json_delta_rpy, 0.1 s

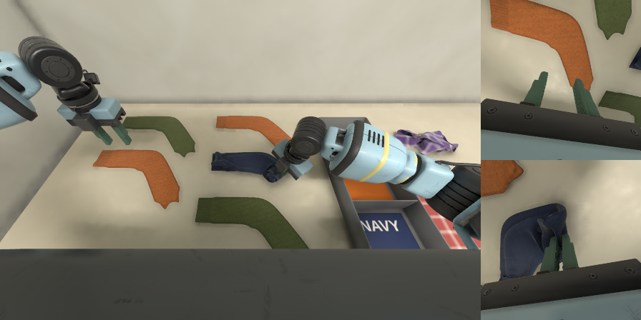R 484 -138 839, 13 11 -99, -79 -59 -17, 7. L 500 343 984, 1 0 -100, 1 -100 0, 43. Base. Head 0 54. Camera 166 0 1346, 59 0 -81, 0 -100 0

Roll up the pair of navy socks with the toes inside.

{"right": {"position": {"x": 3.7, "y": 2.6, "z": 4.3}, "rotation": {"roll": -1.6, "pitch": 2.1, "yaw": 1.3}}}
